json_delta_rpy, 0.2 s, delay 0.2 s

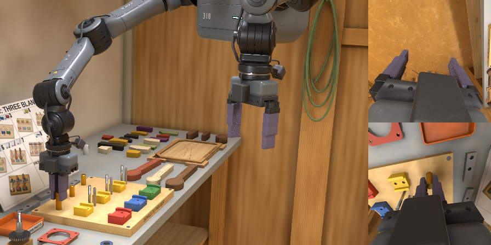R 510 -169 926, 0 0 -100, 57 -82 0, 15. L 317 378 1194, 0 0 -100, 0 -100 0, 94. Base. Camera 1069 1159 1456, -58 -78 -22, -81 59 4

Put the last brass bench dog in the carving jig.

{"right": {"position": {"x": 0.0, "y": 0.3, "z": -7.5}, "grip": 0.00}}
